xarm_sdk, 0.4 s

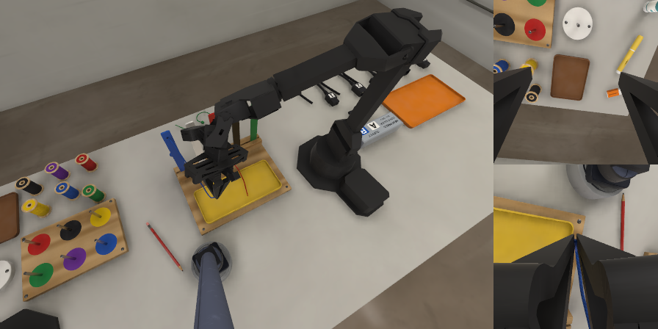R 108 -88 151, -26 37 -89, -15 90 41, 2. L 301 470 321, -3 2 -100, -1 100 2, 66. Camera -105 -36 651, 41 -27 -87, -55 -84 0
right.set_servo_cartesian([107.5, -87.9, 151.4, 155.1, -10.4, -165.5])
right.set_gripper_position(22)
left.set_servo_cartesian([300.7, 470.4, 321.1, 178.9, -1.5, -179.6])
left.set_gripper_position(850)

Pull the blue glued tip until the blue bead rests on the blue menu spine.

right.set_servo_cartesian([79.5, -94.5, 80.5, 150.3, -15.4, -160.4])
right.set_gripper_position(0)
left.set_servo_cartesian([300.4, 470.4, 321.2, 179.1, -1.5, -179.5])
